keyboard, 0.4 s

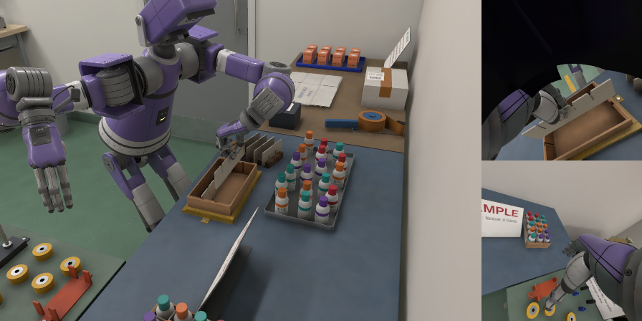R -379 467 647, 0 100 0, 40 0 -92, 96, tips 15 -12 123, 21 106 124, 4 106 125, -13 107 122. L -43 604 993, -7 100 -2, 93 6 -36, 0, tips 15 -40 124, 23 -53 125, 7 -53 125, -10 -43 56. Base. Camera 741, -1 53 85, 100 2 0

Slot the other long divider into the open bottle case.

L> a2 f13 s8
